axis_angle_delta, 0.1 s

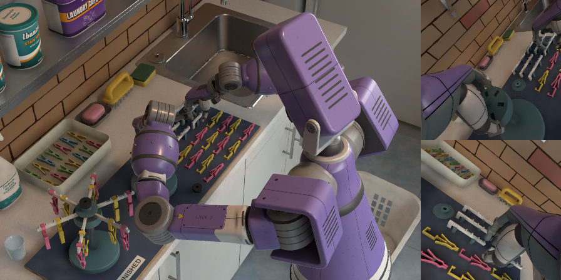R 519 -297 113, 0 0 -100, 100 -2 0, 18, tips 15 30 124, 24 63 125, 6 63 125, -10 40 66. L 523 -36 202, -1 0 -100, -86 51 1, 65, tips 14 -8 125, 25 -88 125, 6 -89 126, -10 -43 56. Base. Camera -263 1072 1477, 35 -65 -68, -88 -48 1

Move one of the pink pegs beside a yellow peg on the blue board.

right position: -0.1 0.0 0.1; rotation: 0.28 -0.96 0.08 0.1; gripper: 1.8; thumb: 0.0 0.0 0.0; index: 0.0 0.0 0.0; middle: 0.0 -0.1 0.0; ring: 0.0 0.0 -0.1
left position: 0.0 0.0 -1.3; rotation: -0.31 -0.93 0.22 0.4; gripper: 5.1; thumb: 0.4 -4.8 -1.4; index: -0.3 2.6 -0.3; middle: 0.1 2.6 -0.6; ring: 0.0 0.0 0.0
base: 0.0 0.0 0.0
